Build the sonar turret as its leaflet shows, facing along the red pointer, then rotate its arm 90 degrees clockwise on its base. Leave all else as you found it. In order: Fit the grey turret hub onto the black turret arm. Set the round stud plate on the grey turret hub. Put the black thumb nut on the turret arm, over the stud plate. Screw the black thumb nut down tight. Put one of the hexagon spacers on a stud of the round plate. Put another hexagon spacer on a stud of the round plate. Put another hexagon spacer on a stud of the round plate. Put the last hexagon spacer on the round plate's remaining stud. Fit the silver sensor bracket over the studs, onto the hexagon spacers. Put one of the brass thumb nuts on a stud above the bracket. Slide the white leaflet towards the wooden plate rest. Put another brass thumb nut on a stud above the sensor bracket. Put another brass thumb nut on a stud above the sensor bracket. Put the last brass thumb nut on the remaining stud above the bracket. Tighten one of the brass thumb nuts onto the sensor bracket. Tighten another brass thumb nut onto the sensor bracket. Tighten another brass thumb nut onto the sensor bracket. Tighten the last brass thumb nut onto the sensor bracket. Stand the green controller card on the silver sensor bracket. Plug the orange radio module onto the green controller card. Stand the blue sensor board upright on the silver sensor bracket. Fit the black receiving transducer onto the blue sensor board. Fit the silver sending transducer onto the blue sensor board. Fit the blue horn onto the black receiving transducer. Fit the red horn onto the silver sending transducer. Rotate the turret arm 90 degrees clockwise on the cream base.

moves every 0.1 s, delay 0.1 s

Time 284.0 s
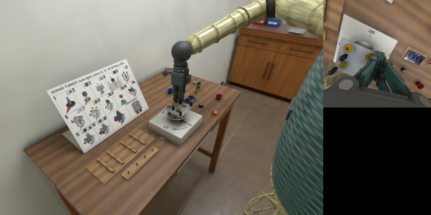C536 R523627444500600500550500587000e628531489

R488500512
R483501510
R492501497
R510499487
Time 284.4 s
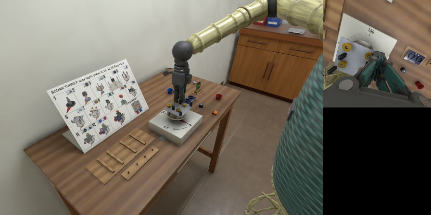C536 R520627446500600500550500587000e625530489

R520498484e513503501
R507498497e508502501
R488499512e495500500
R483501510e490500500
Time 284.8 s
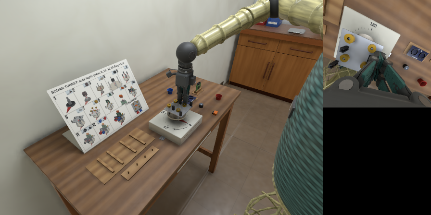C536 R524627443500600501550500587000e628531489

R492501497e491501500
R510499487e504501500
R521498484e513501500
R508498496e508500500
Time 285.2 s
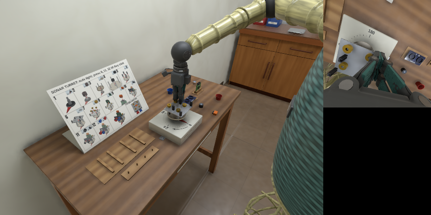C536 R521627444500600500550500587000e626531489

R489499512e496500500
R483500511
R491501498
R510500487
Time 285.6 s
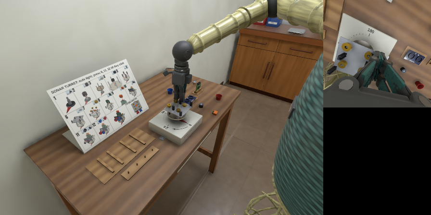C536 R520627446500600500550500587000e625531489

R523499483
R517498490
R505499501
R497500506
